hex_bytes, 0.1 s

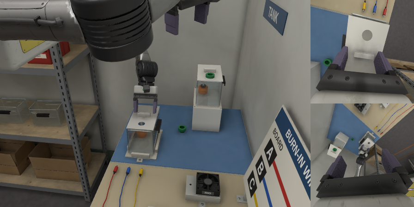R 80 156 682, 1 99 15, -78 11 -62, 94. L -54 574 927, -6 90 -43, -99 0 14, 70. Camera 750, -1 51 86, 100 2 0

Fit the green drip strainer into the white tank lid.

7FF7FF8008008008000007B273378B84F87175C617
